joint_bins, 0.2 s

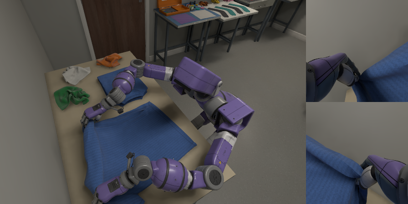R joints 138 42 -91 92 -135 58 -117, 736 -166 926, 42 0 -91, 91 0 42, 0, tips 10 47 120, 18 60 126, 4 64 127, -12 52 120. L joints 118 34 -57 74 39 -60 36, 791 204 928, 42 0 -91, -91 0 -42, 0, tips 11 -49 121, 19 -58 125, 3 -57 126, -12 -51 122. Torso joints 223. Base. Camera 719 466 1697, -34 -59 -73, -87 48 2

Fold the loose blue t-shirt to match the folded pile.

128 128 128 128 128 128 128 0 128 128 128 128 128 128 128 128 128 128 128 128 128 128 128 128 128 128 128 0 128 128 128 128 128 128 128 128 128 128 128 128 128 132 128 128
